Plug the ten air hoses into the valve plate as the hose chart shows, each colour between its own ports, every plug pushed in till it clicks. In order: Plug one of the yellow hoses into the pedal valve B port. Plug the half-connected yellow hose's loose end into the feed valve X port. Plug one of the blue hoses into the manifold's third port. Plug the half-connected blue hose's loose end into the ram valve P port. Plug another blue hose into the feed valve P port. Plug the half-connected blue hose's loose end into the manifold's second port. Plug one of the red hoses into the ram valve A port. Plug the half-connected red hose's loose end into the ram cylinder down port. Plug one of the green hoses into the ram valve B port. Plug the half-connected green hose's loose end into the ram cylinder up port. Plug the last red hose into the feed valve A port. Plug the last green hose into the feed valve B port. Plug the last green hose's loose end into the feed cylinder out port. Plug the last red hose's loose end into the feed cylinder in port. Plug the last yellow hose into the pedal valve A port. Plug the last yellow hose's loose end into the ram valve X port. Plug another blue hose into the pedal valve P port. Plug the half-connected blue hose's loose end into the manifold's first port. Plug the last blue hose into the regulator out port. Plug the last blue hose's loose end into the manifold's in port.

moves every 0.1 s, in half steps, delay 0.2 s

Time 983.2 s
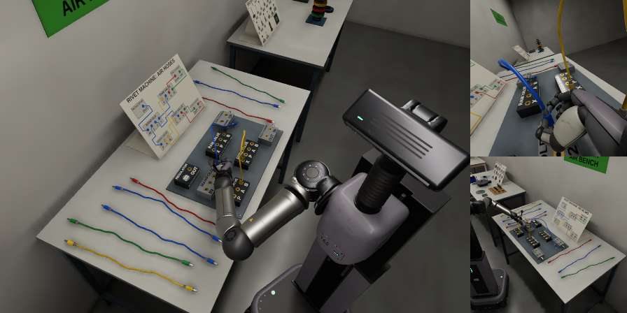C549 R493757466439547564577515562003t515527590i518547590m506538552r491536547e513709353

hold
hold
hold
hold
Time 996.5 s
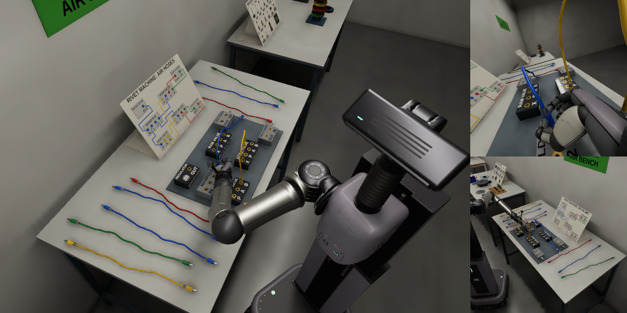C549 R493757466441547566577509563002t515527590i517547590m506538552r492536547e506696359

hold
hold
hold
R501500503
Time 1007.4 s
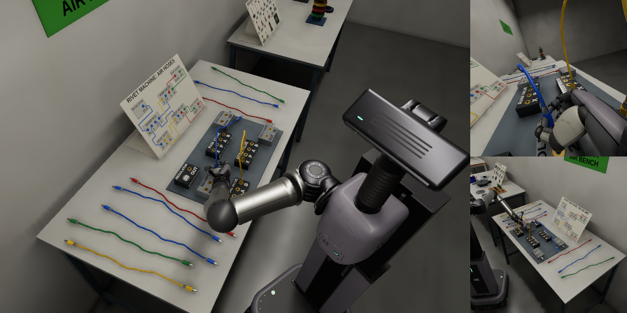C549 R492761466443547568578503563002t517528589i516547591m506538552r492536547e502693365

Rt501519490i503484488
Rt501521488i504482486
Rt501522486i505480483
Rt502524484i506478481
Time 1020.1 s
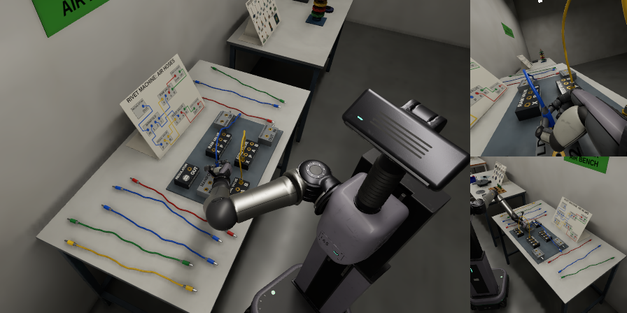C549 R492760467444547569578500563002t515528590i515547591m506538552r492536547e501692367

R503498499
hold
hold
hold
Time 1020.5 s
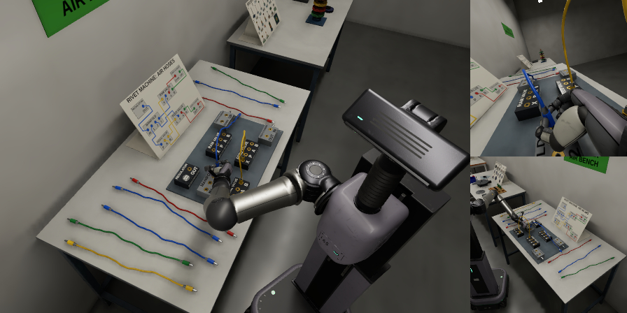C549 R493760467444547569578500563002t515528590i515547591m506538552r492536547e501692367

hold
hold
hold
hold
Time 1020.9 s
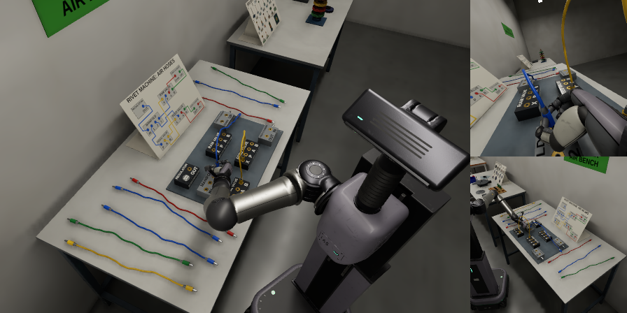C549 R493760467444547569578500563002t515528590i515547591m506538552r492536547e501692367

hold
hold
hold
hold
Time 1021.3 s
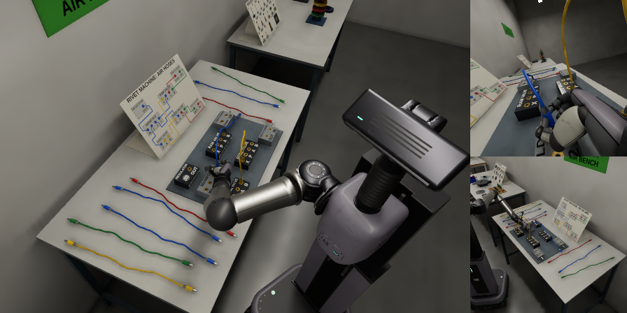C549 R493760467444547569578500563002t515528590i515547591m506538552r492536547e501692367

hold
hold
hold
hold
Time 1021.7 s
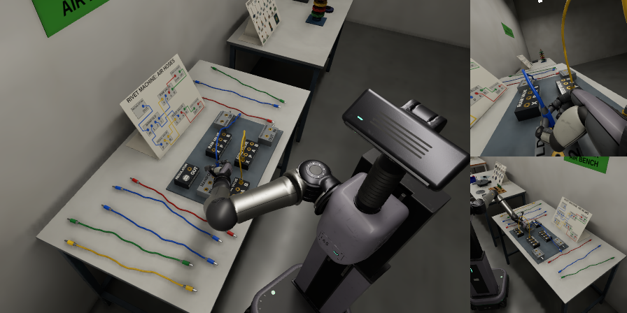C549 R493760467444547569578500563002t515528590i515547591m506538552r492536547e501692367

hold
hold
hold
R500498500
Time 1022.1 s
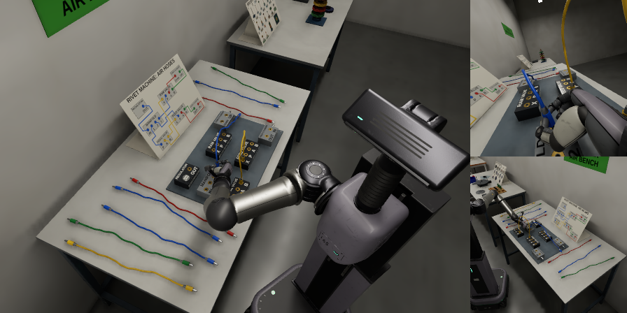C549 R493760467444547569578500563002t515528590i515547591m506538552r492536547e501692367

hold
hold
hold
Rt500511496i503488492
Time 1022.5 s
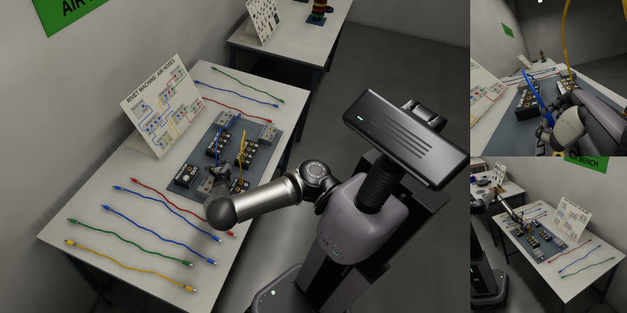C549 R492760467444547569578500563002t515528590i515547591m506538552r492536547e501692367

hold
hold
hold
hold
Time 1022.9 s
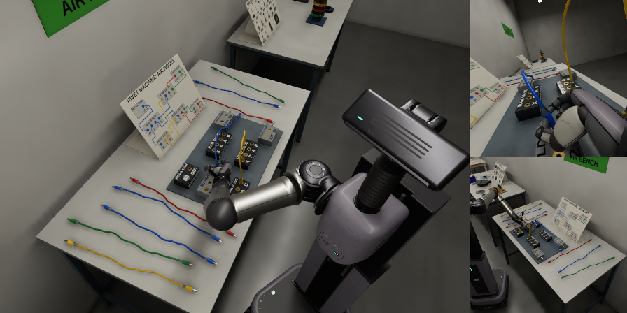C549 R492760467444547569578500563003t514527590i516547591m506538552r492536547e501692367

hold
hold
hold
hold
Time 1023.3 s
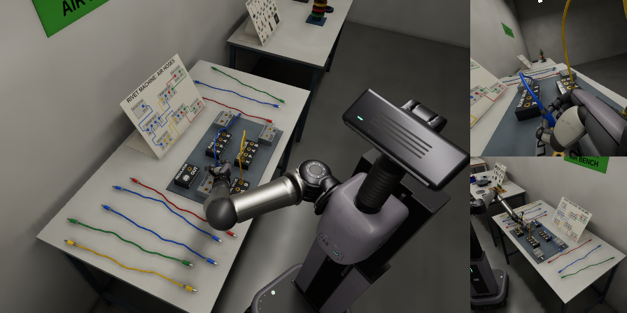C549 R492760467444547569578500563003t514527590i516547591m506538552r492536547e501692367

hold
hold
hold
Rt502512494
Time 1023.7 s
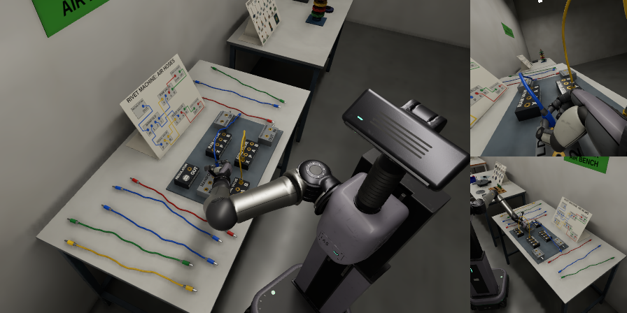C549 R492760467444547569578500563003t514527591i516547591m506538552r492536547e501692367

hold
hold
hold
hold
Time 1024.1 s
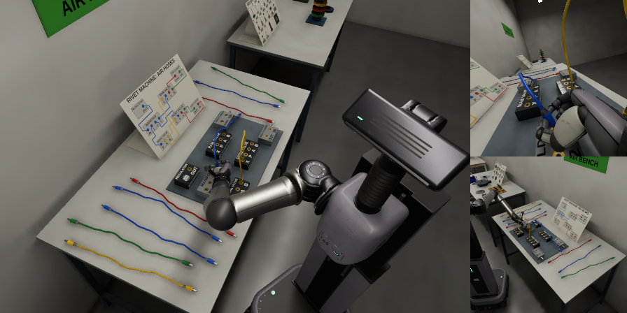C549 R492760467444547569578500563003t514527590i516547590m506538552r492536547e501692367

hold
hold
R500498500i502490494
hold
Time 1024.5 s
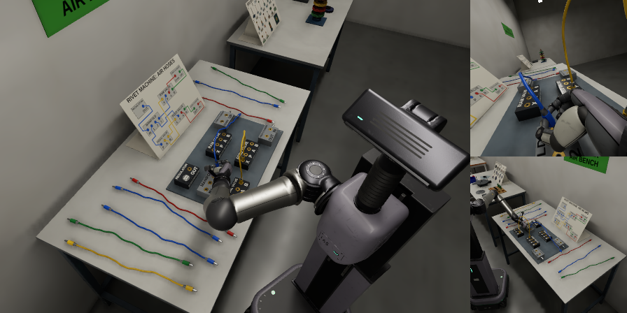C549 R492760467444547569578500563003t514527590i516547590m506538552r492536547e501692367

hold
hold
R501498498
hold
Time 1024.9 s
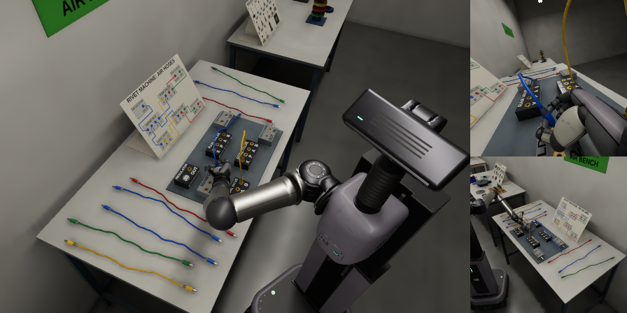C549 R492760467444547569578500563003t514527590i517547591m506538552r492536547e501692367

hold
hold
hold
hold
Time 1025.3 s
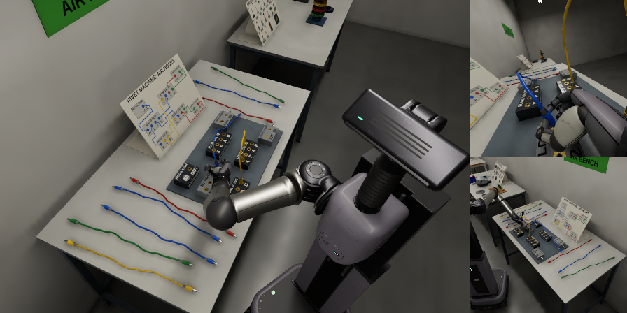C549 R492760467444547569578500563003t514527590i517547591m506538552r492536547e501692367

hold
hold
Rt502513494
hold
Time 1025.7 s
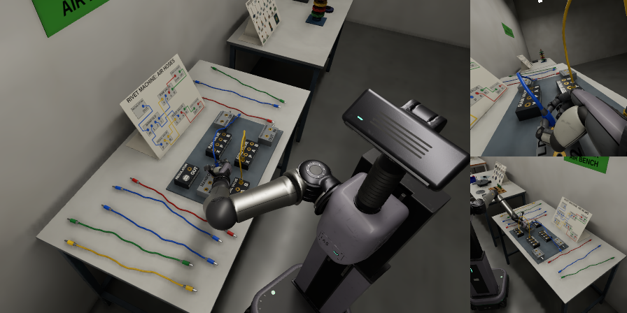C549 R492760467444547569578500563003t514527590i517547591m506538552r492536547e501692367

hold
hold
hold
hold
hold
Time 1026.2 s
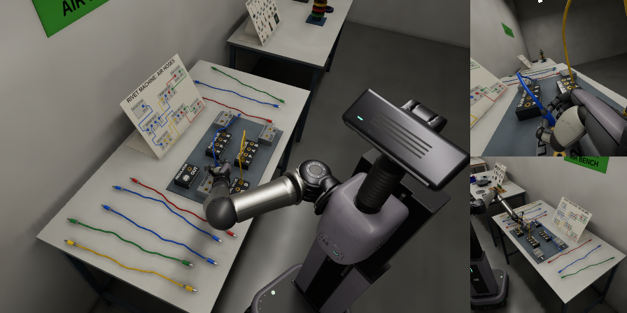C549 R492760467444547569578500563003t514527590i517547591m506538552r492536547e501692367

hold
Rt503513493i501490494
hold
hold
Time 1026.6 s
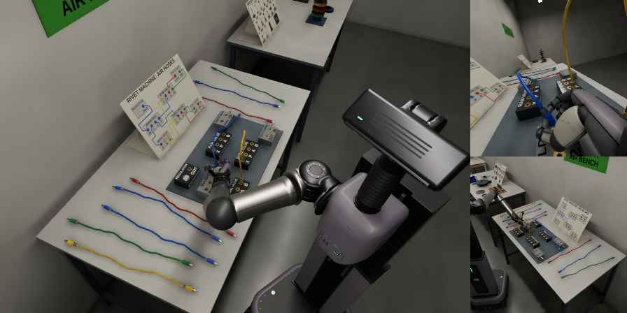C549 R492760467444547569578500563003t514527590i517547591m506538552r492536547e501692367

R499498497
hold
hold
hold
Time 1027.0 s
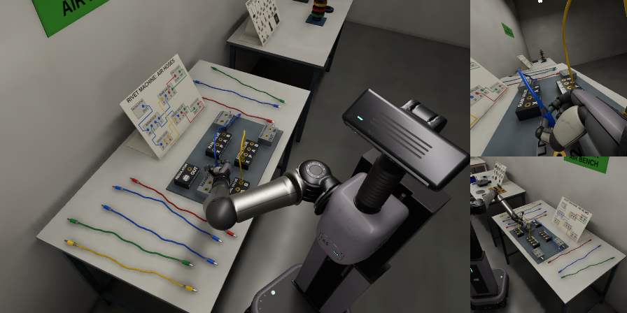C549 R492760467444547569578500563003t515528590i516547591m506538552r492536547e501691367

hold
hold
hold
hold
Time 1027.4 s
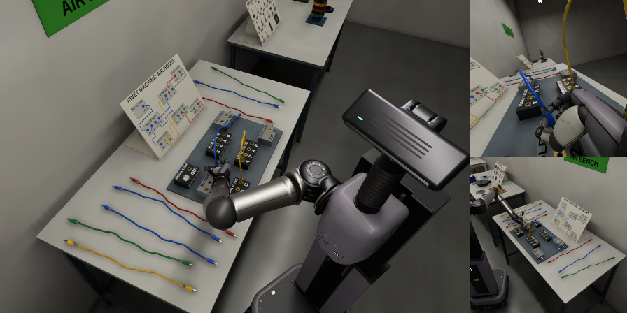C549 R492760467444547569578500563002t515528590i516547591m506538552r492536547e501691367

hold
hold
hold
hold
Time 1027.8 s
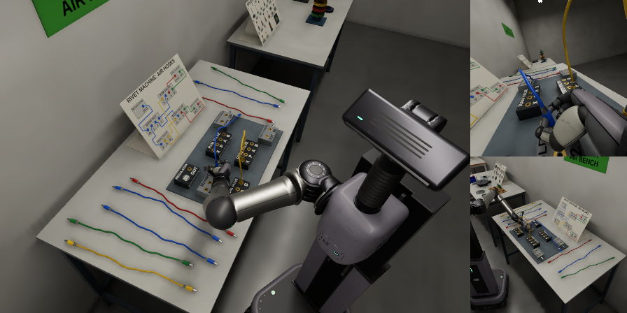C549 R492760467444547569578500563002t516528590i516547591m506538552r492536547e501691367

hold
hold
hold
hold
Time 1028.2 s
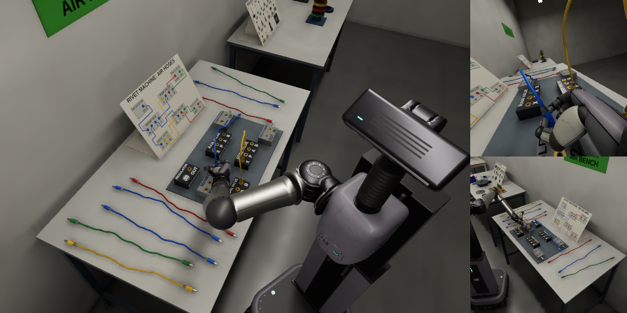C549 R492760467444547569578500563002t516528590i516547591m506538552r492536547e501691367

hold
hold
hold
hold
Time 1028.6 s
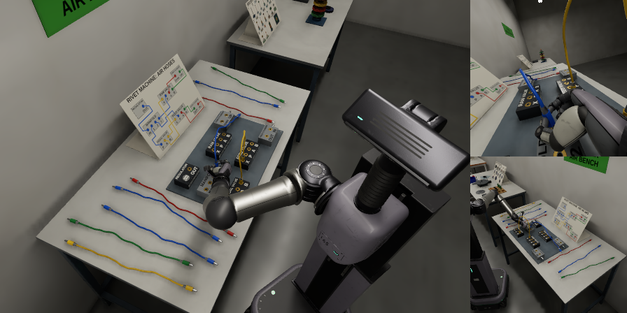C549 R492760467444547569578500563002t516528590i516547591m506538552r492536547e501691367

R501500498
R501502498
R501504498
R501504498
R503504499
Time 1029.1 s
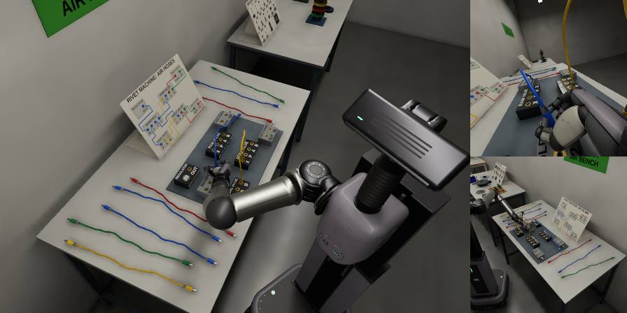C549 R492760467444547569578500563002t516528590i516547591m506538552r492536547e501691367

R503504499
R503504499
hold
R501502498
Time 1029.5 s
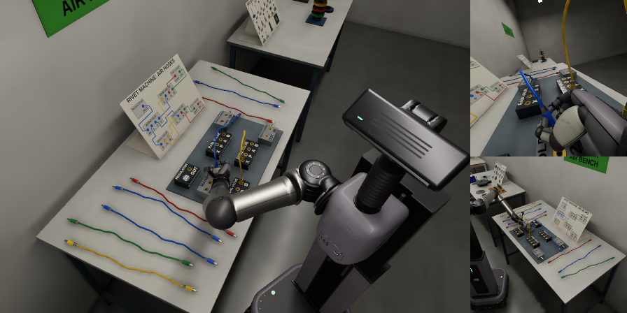C549 R492761467444547569578500563002t516528590i516547591m506538552r492536547e501692368

R501502498t501515492i503487492e503510495
Rt501517490i503485490e503510495
Rt501520488i504483488
Rt502522486i505481486
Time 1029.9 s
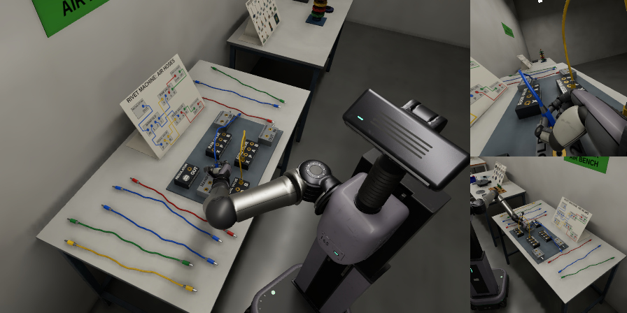C549 R492762467444547569578500563002t517528589i516547591m506538552r492536547e501693367

Rt502523484i505479483
Rt502524483i506478482
hold
Rt502523484
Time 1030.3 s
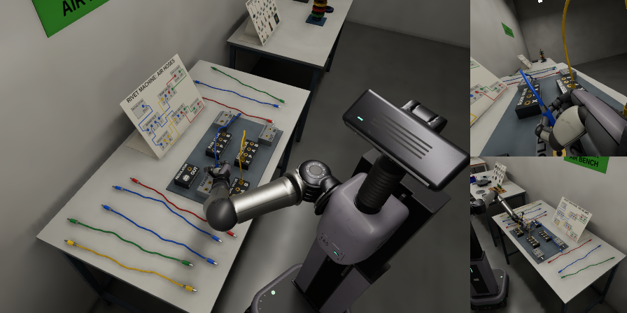C549 R492762467445547569578500563001t517529589i516548591m506538552r492536547e501693367

hold
hold
R503500499
hold
R502500501
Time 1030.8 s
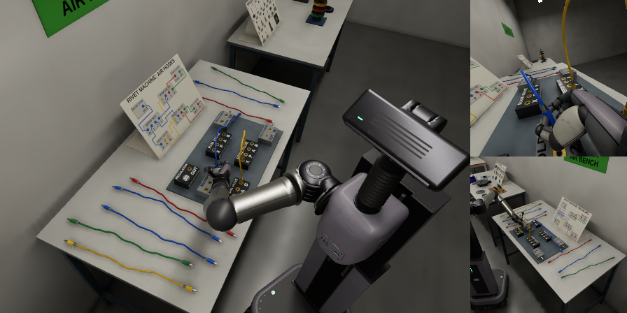C549 R492762467445547569578500563001t517530589i515548591m506538552r492536547e501693367

R502502501
R503502499
hold
hold
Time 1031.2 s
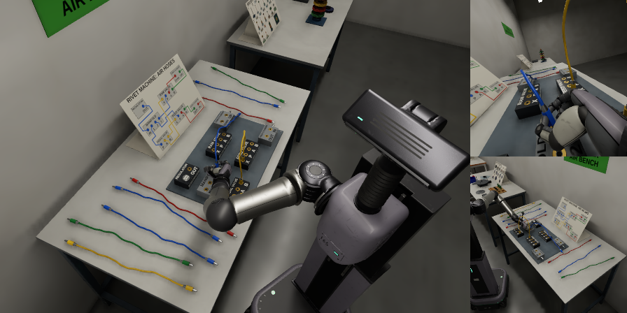C549 R492762467444547569578500563001t517530589i515548591m506538552r492536547e501694367

hold
hold
R502500497
R503500495
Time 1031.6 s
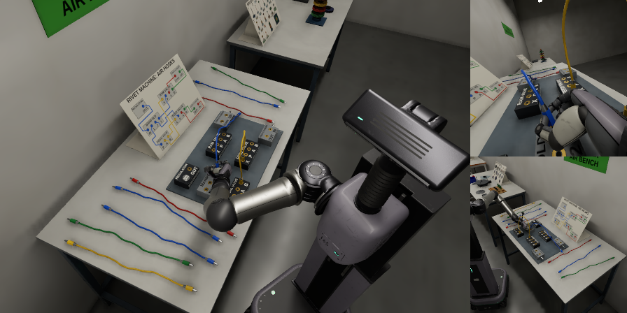C549 R492762467444547569578500563001t518530589i515548591m506538552r492536547e501694367

R502500492
R503502490t500523484i506477481
R503502490
hold
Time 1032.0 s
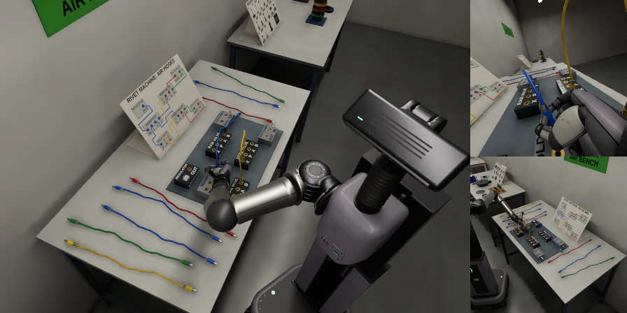C549 R492762467445547569578500563001t517530589i515548591m506538552r492536547e502693367

R502504492
R502506492
hold
hold
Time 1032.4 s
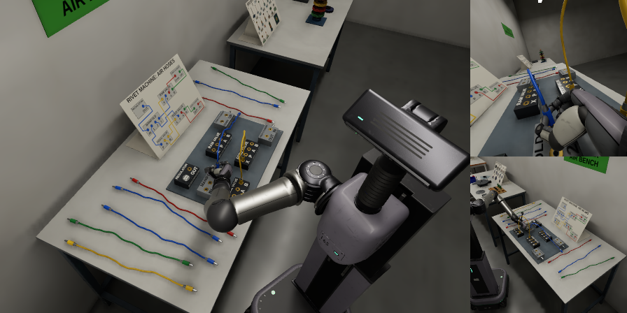C549 R493761466444546569578499563001t517530589i515548591m506538552r492536547e502693366

hold
hold
hold
R501502494
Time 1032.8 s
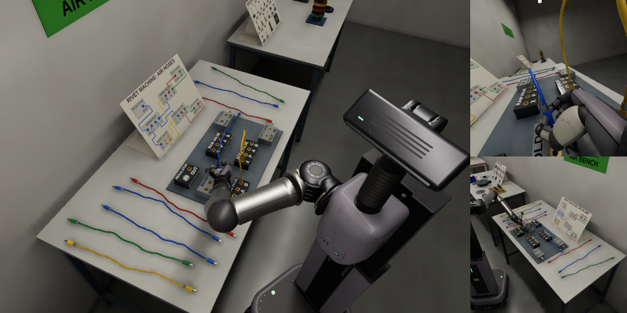C549 R493761466444546569578499563001t517530589i515548591m506538552r492536547e502693366

R501500494
R500498496503500495500
R499498497505500491500
R500498500510500487500t500522485i506477480
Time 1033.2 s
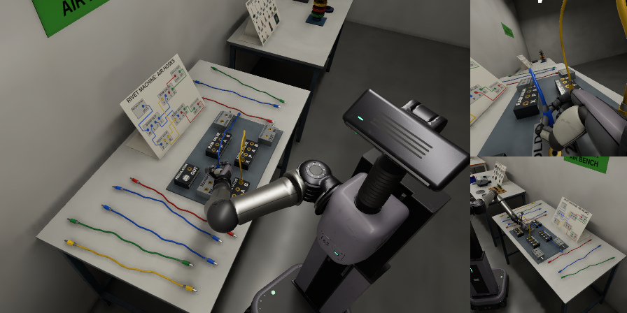C549 R493761466445547569578499563001t517530589i515548591m506538552r492536547e502693366

R500498500512500488500t500519488i505479483
R503500499512500488500t499515492i504482487m500500499r500501499
R501500498509500489500t499511494i503485490
R502502497t500509496i503488492
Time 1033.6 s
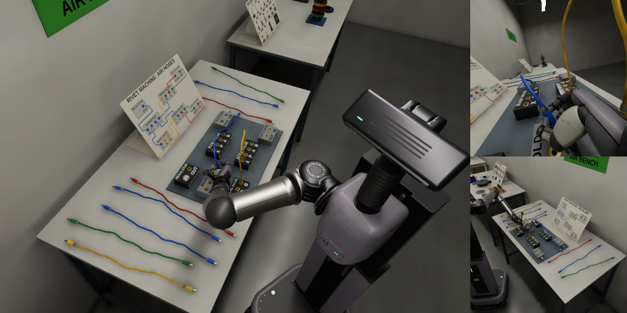C549 R493761466448547572577489563001t513529589i516548591m506538552r491537546e501692368

R502502497i502488492
R502504497m500500501
hold
Rt503514493i502487491r500499501
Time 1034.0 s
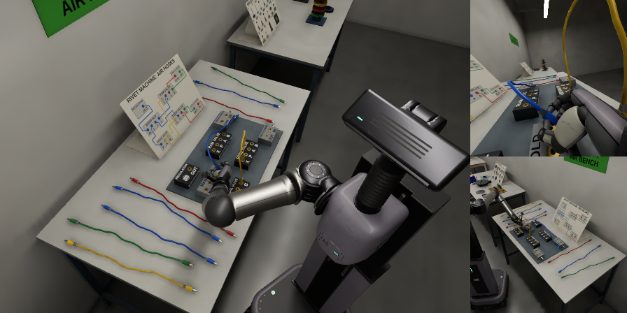C549 R493762465450547573577486562002t511528589i517547591m506538552r492537546e500692369

Rt503513494i501488492
Rt504511496i501490494
hold
Rt504511495
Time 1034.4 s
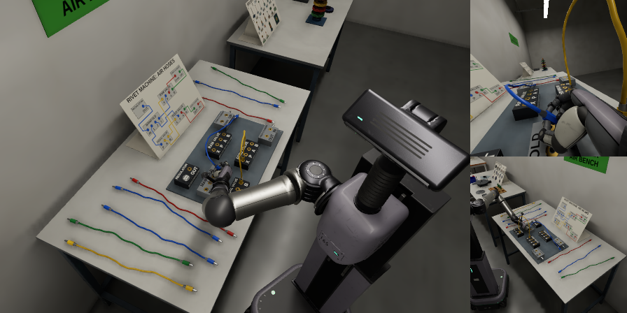C549 R493762465450547573577486562002t511528589i517547590m506538552r492536547e500692369

hold
hold
hold
hold
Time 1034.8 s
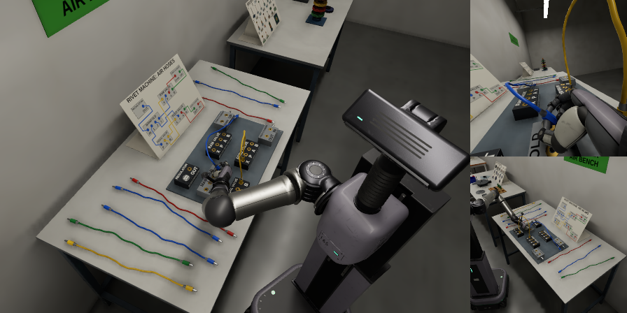C549 R493762465450547573577486562002t511528589i517547591m506538552r492536547e500692369

hold
Rt505512495
hold
hold
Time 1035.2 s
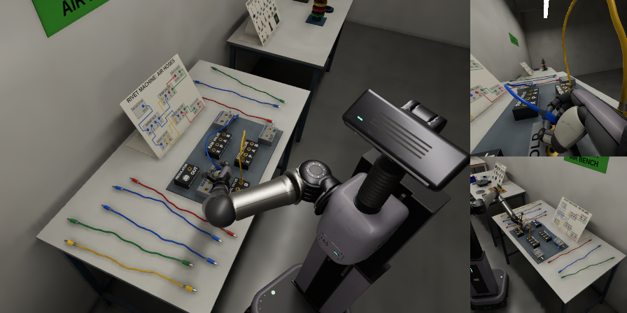C549 R493762465450547573577486562002t512528589i517547591m506538552r492536547e500692369

hold
R501478498
R501458498502502501500
R499442495498514503500
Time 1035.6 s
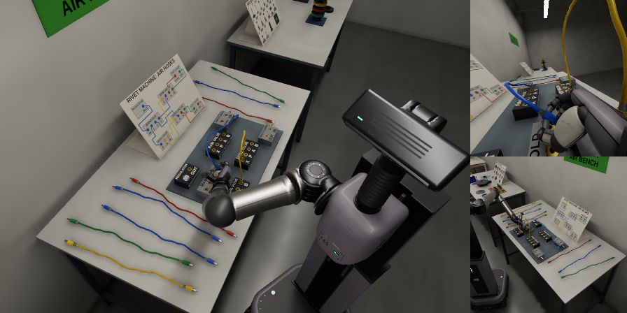C549 R493762465450547573577486562002t513528590i517547591m506538552r492536547e500692369

R499438490494528503500
R498442487490542506500
R498446487487548506500
R496448486487550506500t504515492i502487492
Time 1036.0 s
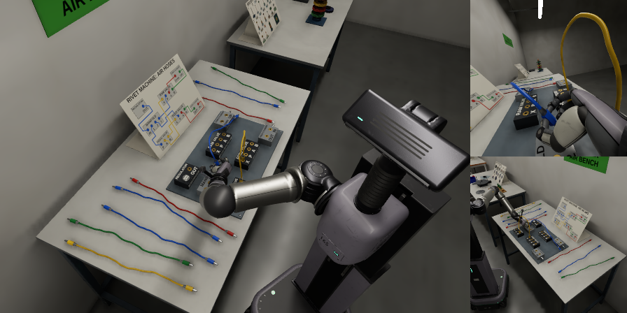C549 R492751464461548578586490550003t514527590i517547591m506538552r492536547e499677374

R497448485485550505500t504518490i502485490
R497448485485550505500t504520488i503483488
R499448486484552507500t504522486i505481486
R498448487484550507500t504524483i505479483
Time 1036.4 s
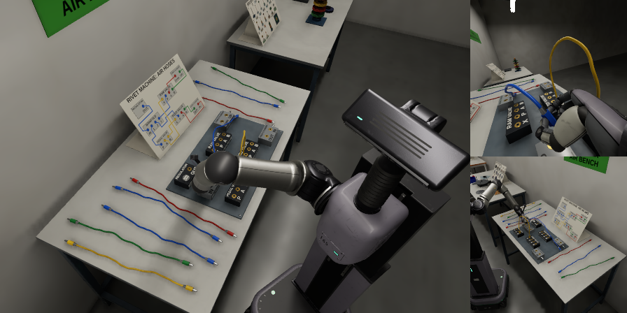C549 R492744462479554582596496527002t515528590i516547591m506538552r492536547e501661387

R500448488484550507500t504525482i505479482
R502448492483548506500t504525483
R504448493480548507500e528464574
R507448495477548508500e537464591
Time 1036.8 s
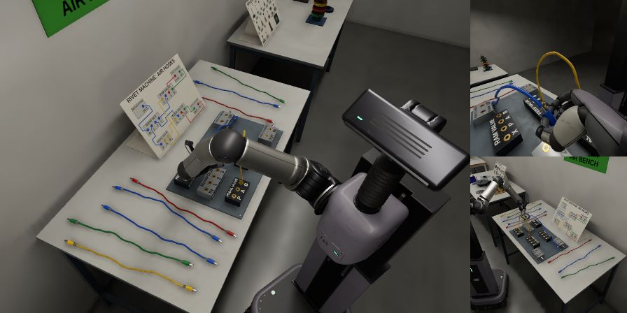C549 R493736460501561579600501499001t515529589i516547590m506538552r492536547e505653398

R507450495477548508500e538470589
R509450496477548508500
R509450496477546508500
R509450496477546508500
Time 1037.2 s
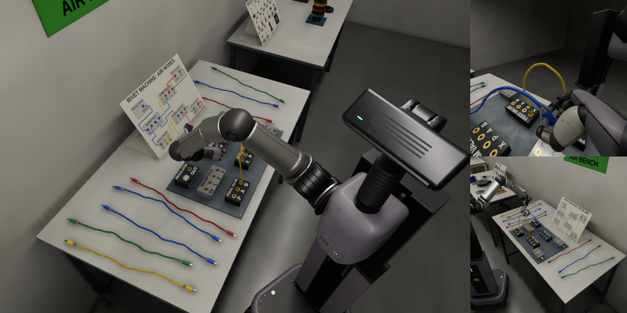C549 R494728459518571568596503471001t515529589i516547590m506538552r492536547e511647412

R509452496478544506500t504523485i505479484
R509458496481540505500t503519488i504482488m500500499r500501499
R506464497484532504500t502515491i503486491
R504476498489522503500t501511495i502489494
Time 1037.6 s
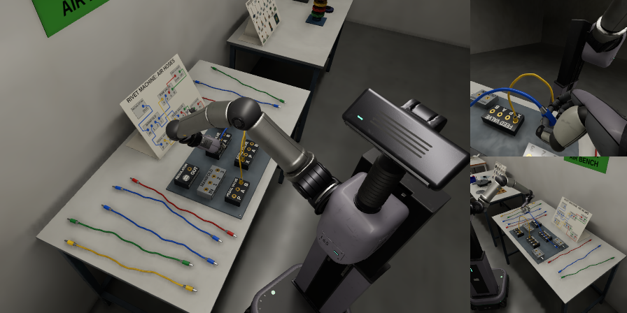C549 R496720458531580551585501447001t515529589i516547591m506538552r492536547e516645419

hold
Rt502511494
hold
hold
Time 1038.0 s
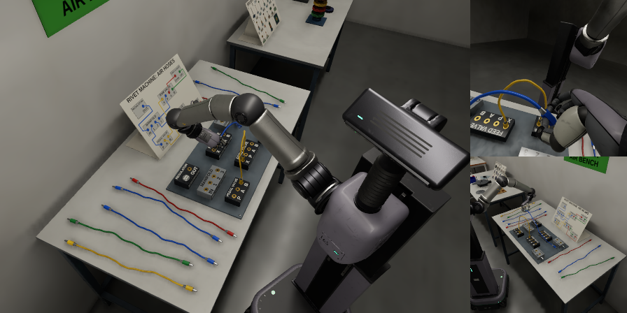C549 R496717458534583544580500439002t514528590i517547591m506538552r492537546e517645421

hold
hold
hold
hold
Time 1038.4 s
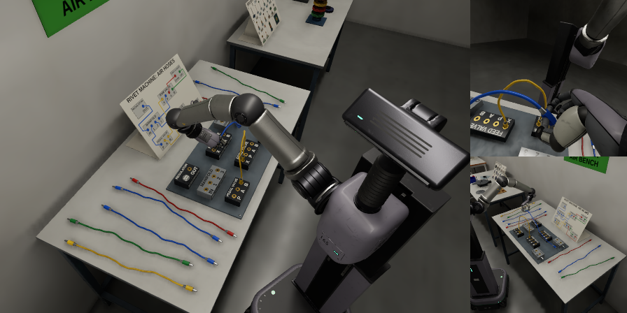C549 R496717458534583544580500439002t515528589i517547591m506538552r492537546e517645421

hold
hold
hold
hold
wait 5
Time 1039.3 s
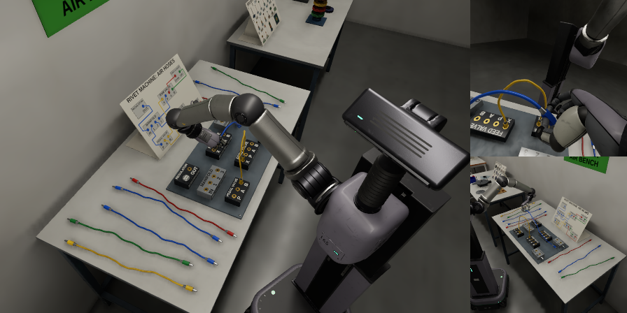C549 R496717458534583544580500439002t515528589i517547591m506538552r492537546e517645421

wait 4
Rt503511495i501489492m500499501r500499501
hold
hold
hold
